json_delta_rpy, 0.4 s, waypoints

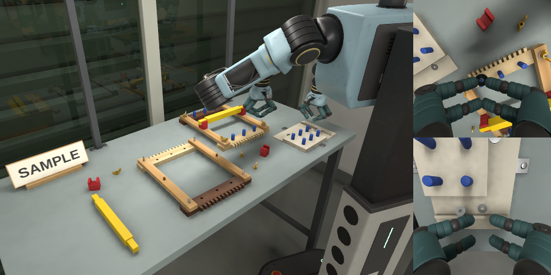R 398 -117 38, 0 0 -100, 92 39 0, 20, tips 19 -18 109, 19 18 109, -19 18 109, -19 -18 109. L 384 158 105, 1 -1 -100, 14 99 -1, 8, tips 19 11 109, 19 -13 109, -19 -7 108, -19 6 108. Base. Camera -582 696 641, 82 -27 -50, -31 -95 1

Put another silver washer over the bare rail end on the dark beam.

{"right": {"position": {"x": 0.1, "y": -0.2, "z": -3.4}, "rotation": {"roll": 0.1, "pitch": -0.2, "yaw": 0.0}, "thumb": {"thumb_x": 0.0, "thumb_y": 0.2, "thumb_z": -0.2}, "index": {"index_x": 0.0, "index_y": 0.7, "index_z": -0.1}, "middle": {"middle_x": 0.0, "middle_y": 0.2, "middle_z": 0.1}, "ring": {"ring_x": 0.0, "ring_y": -0.3, "ring_z": 0.1}}, "left": {"position": {"x": -6.6, "y": 33.4, "z": 2.2}, "rotation": {"roll": 0.5, "pitch": 0.5, "yaw": 0.0}, "grip": 0.00, "thumb": {"thumb_x": 0.0, "thumb_y": -3.1, "thumb_z": -1.2}, "index": {"index_x": 0.0, "index_y": 4.8, "index_z": -2.8}, "middle": {"middle_x": 0.0, "middle_y": 1.8, "middle_z": -1.3}, "ring": {"ring_x": 0.0, "ring_y": -2.5, "ring_z": -1.2}}}
